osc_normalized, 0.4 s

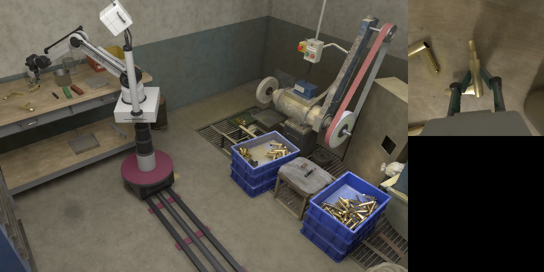R 905 -271 945, 30 -16 -94, -48 -88 0, 25. Base. Camera -451 2126 2179, -2 -80 -60, -100 2 1

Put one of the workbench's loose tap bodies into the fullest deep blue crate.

[-0.384, 0.120, 0.296, 0.000, 0.000, 0.000, 1.00, 0.000, 0.000, 0.000]
